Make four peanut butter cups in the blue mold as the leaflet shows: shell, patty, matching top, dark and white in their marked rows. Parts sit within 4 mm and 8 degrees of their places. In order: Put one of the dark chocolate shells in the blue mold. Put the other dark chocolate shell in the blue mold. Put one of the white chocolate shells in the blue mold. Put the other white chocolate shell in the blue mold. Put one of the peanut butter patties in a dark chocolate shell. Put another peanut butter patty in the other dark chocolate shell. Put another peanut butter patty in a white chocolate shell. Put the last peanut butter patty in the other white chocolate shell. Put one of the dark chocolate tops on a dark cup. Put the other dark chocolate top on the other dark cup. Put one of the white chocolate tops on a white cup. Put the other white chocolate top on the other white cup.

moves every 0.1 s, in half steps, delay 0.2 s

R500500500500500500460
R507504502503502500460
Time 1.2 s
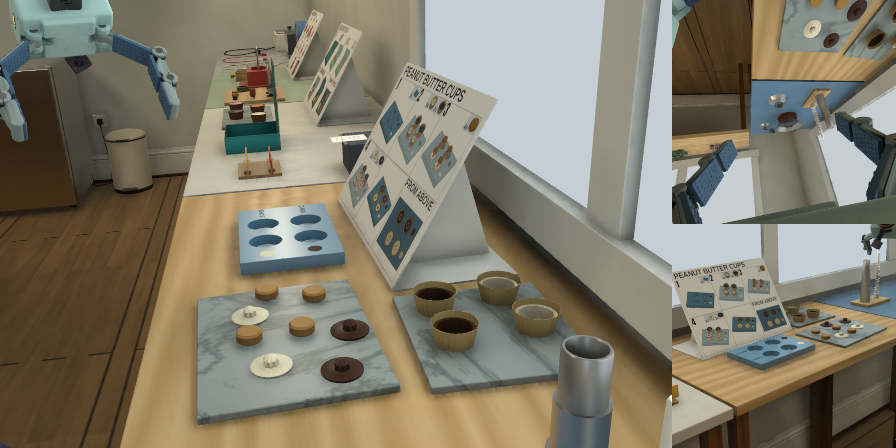C520 R436532420538564433586502551138e353453407

R518508505507506499460e521496505
R534516509514512498460e534492512
R546522514521518499460e540492525
R555528517524520499470
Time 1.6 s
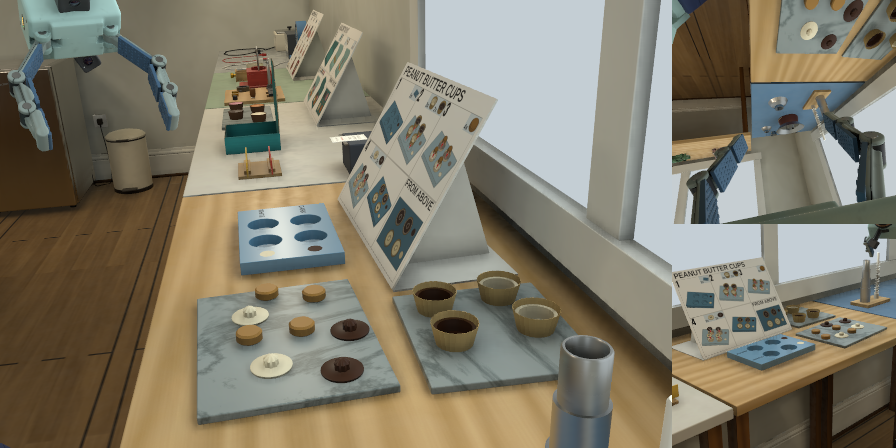C520 R440533421535568435589498546099e357452408

R559530519527520497500
R560530517528522495500
R563530517528522495500
R563532520527522497500
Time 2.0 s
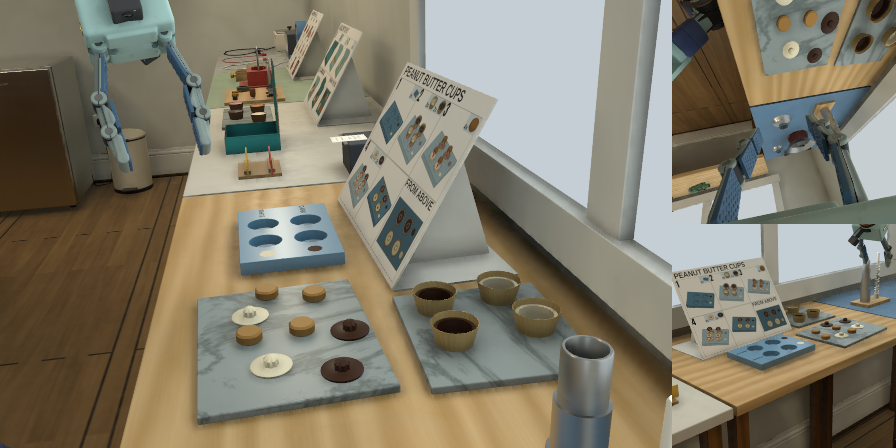C520 R452540425526579445595490529070e366450417

R560532520527522497500
R562534519528522495500
R563534520528522495500
R563534520528522495500
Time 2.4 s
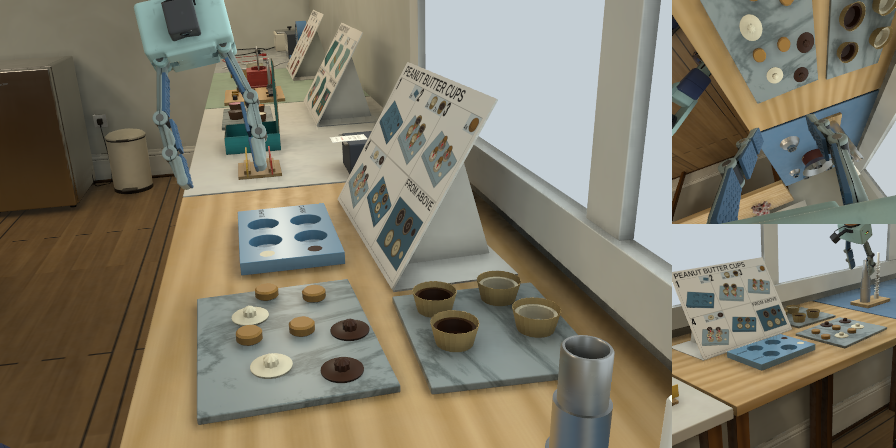C520 R466547429519589458598484509070e378451427

R563536520528522495500
R562536519528522495500
R562534519528520495500
R563536520528520495500
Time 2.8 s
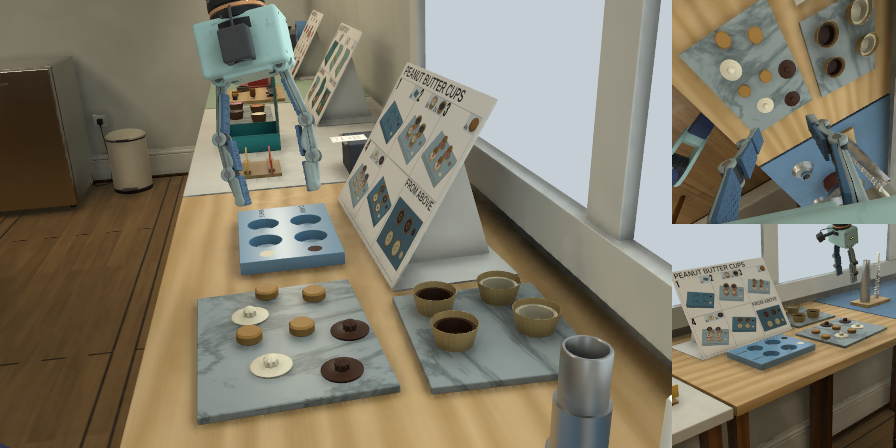C520 R480555433515595474597481487070e390453433

R563538520530522497500
R562538522530522497500
R562538522528522495500
R562538522528522495500
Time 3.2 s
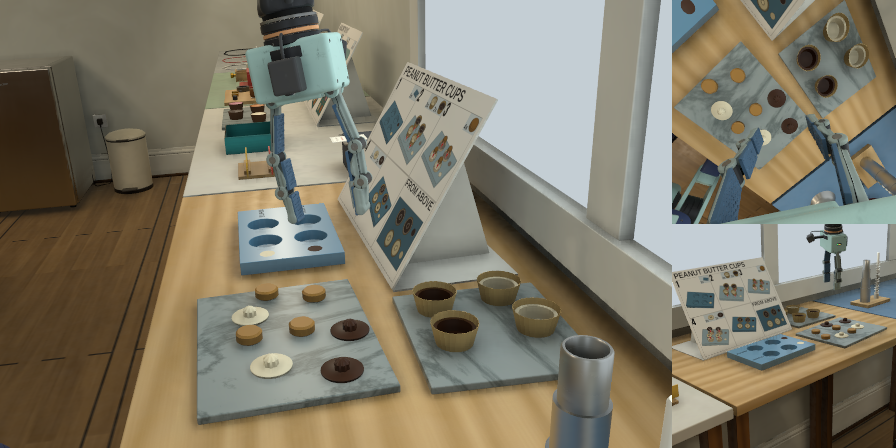C520 R494564437514599492593484467070e403458436

R563538520528522495500
R562540522528522495500
R562542522528524495500
R556538519527520497500
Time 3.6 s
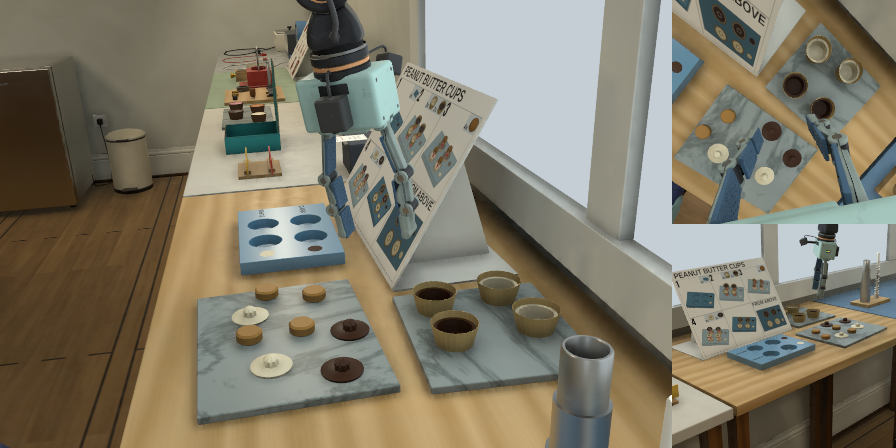C520 R508573441517598510585490448070e416465435

R550532516524518496500
R538524514517514498500
R525516512511508497500
R513508507507504496500
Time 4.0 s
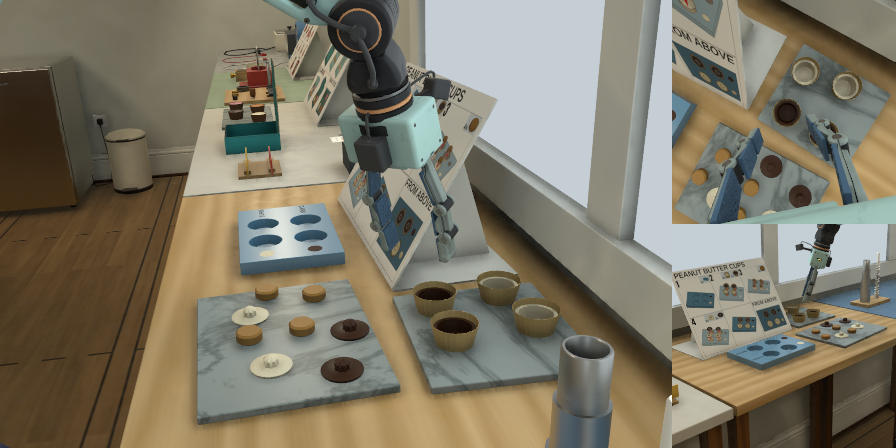C520 R519580444521595523577499436070e426472432

R506504503
hold
R499500501
hold
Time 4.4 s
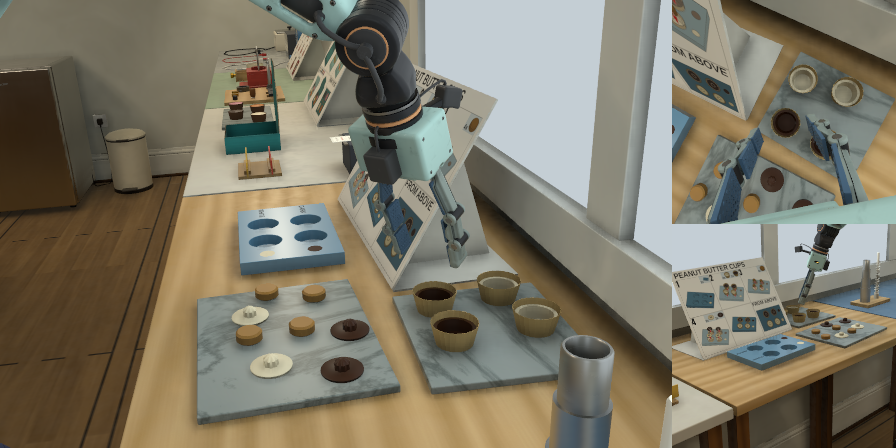C520 R521581445523594525575500434070e427473431

R504504504501500501500
R512512513
R514524515
R508536512
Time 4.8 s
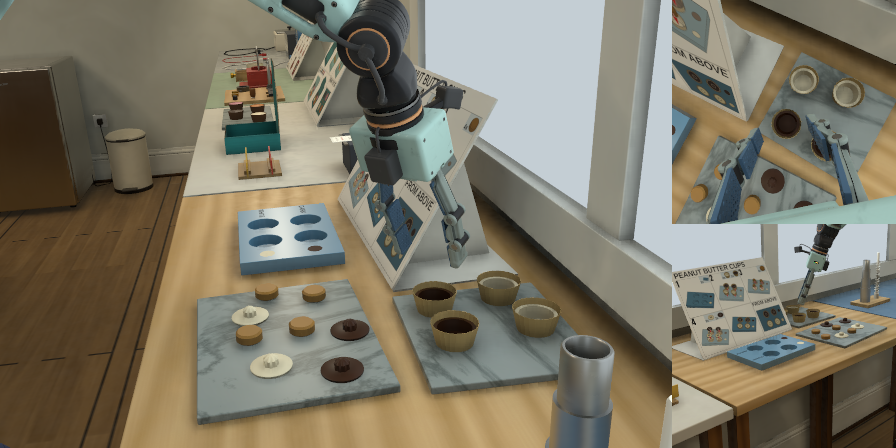C520 R522582446522594526575500434070e429474432

R504540504500502500500
R501538499
R500530500
R500526500
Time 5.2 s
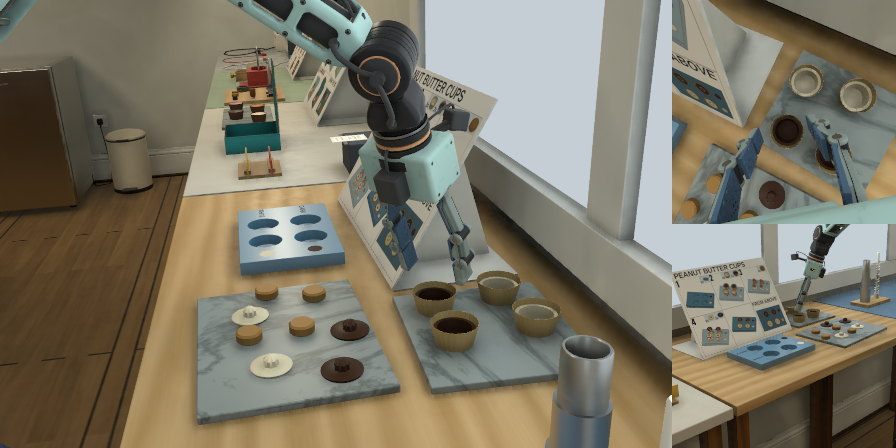C520 R524590447522594526575501434070e432477432

R500522500
R500514500
R500508500
hold
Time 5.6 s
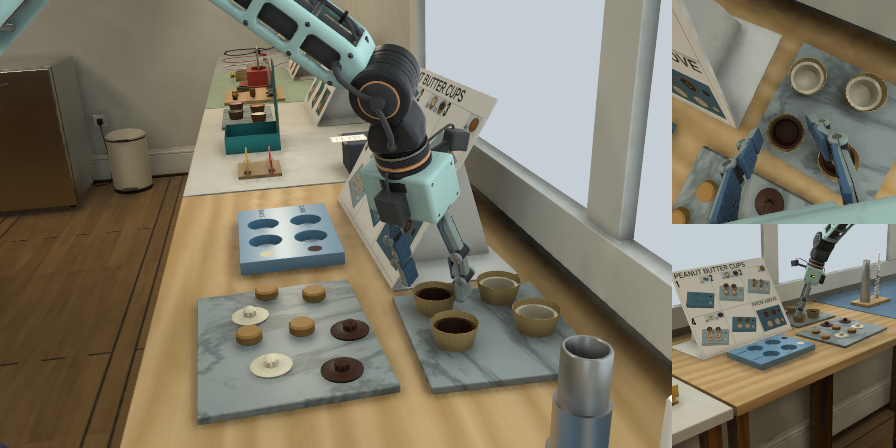C520 R523595447522594526575501434070e434479432

hold
R500500500500500500484
hold
hold
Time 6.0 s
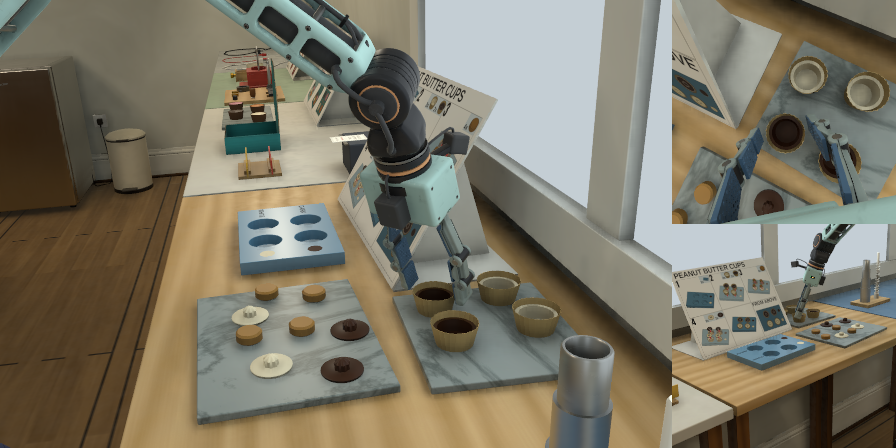C520 R523596447522594526575501434068e434479432

hold
hold
hold
R499480499499500499497
R497460500
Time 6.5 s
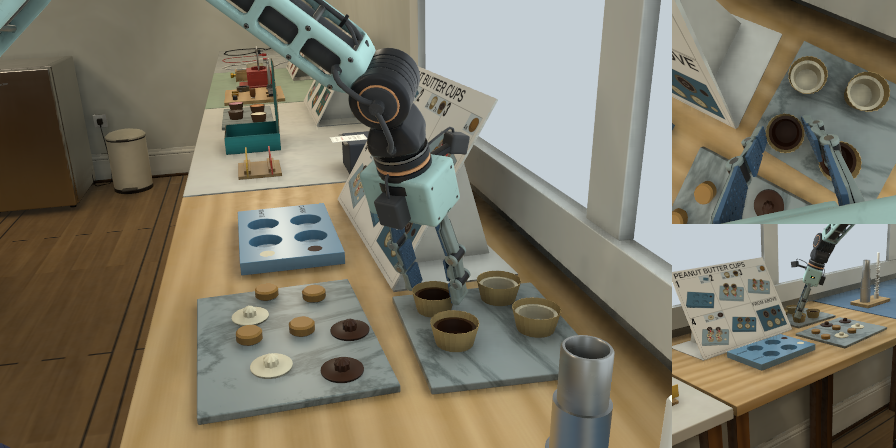C520 R523596447522594526575501434056e434480432

R490436510
R482426522
R462436544500504500500
R443460562500506500500
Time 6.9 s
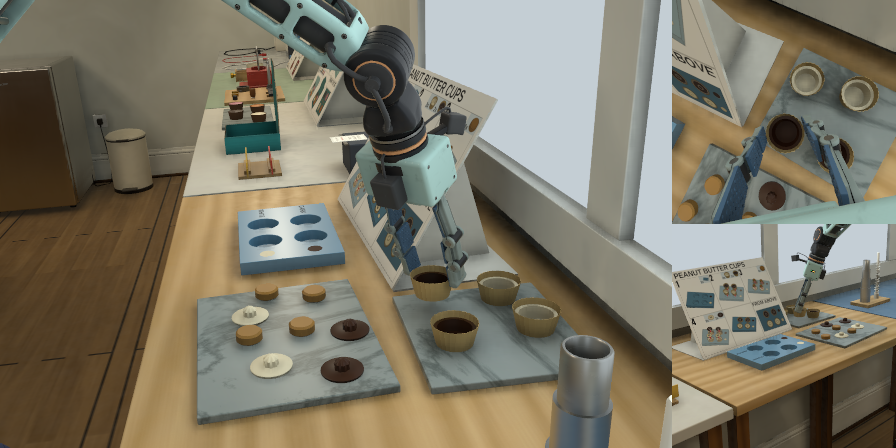C520 R522585449523594525575500434056e428473433

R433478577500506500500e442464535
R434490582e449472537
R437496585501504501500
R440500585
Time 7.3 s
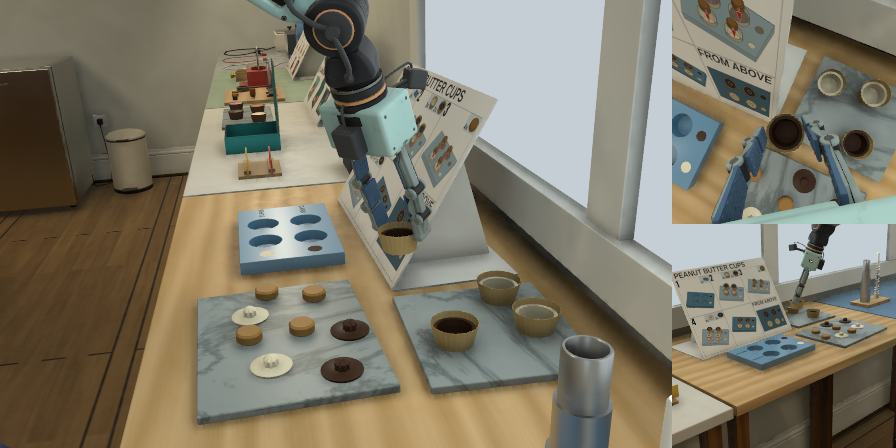C520 R510577463524594524572499431056e415465440

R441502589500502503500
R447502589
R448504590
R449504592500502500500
